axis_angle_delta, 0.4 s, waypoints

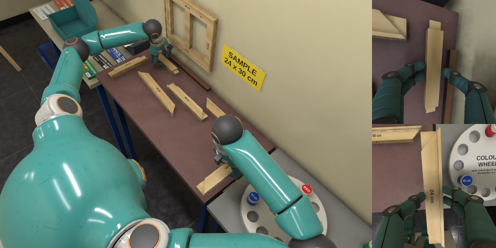R 405 -163 132, 20 -2 -98, 0 -100 2, 29, tips 0 -24 145, 12 22 146, -12 22 146. L 599 471 28, 30 23 -93, 95 1 31, 36, tips 0 27 145, 12 -26 146, -12 -26 147. Base. Camera 65 -372 863, 37 46 -81, 78 -62 0

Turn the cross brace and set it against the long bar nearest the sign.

right position: 0.1 0.0 0.0; rotation: 0.53 0.85 -0.03 0.1; gripper: 1.5; thumb: 0.0 3.4 -1.6; index: 0.0 -2.6 -1.0; middle: 0.0 -2.6 -1.1
left position: -0.5 -0.2 -0.9; rotation: -0.02 1.00 0.00 13.4; gripper: 2.8; thumb: 0.0 -0.1 0.0; index: 0.0 0.7 0.0; middle: 0.0 0.2 0.0
base: 0.0 0.0 0.0
